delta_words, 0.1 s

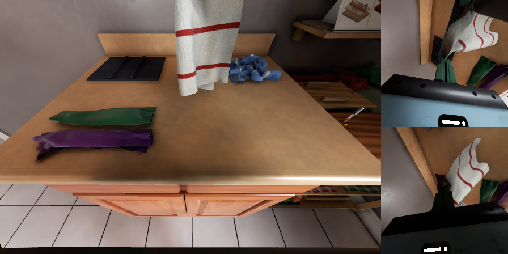R 64 -31 363, -27 79 55, 1 57 -82, 2. L -50 -47 364, -16 80 58, -1 59 -81, 2. Base. Head 0 49. Camera 1156, 0 75 66, 100 0 0

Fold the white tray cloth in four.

R away 1 tipnear 1 open 2 L down 10 away 1 tipaway 1 cw 1 tipleft 1 close 2 E501500
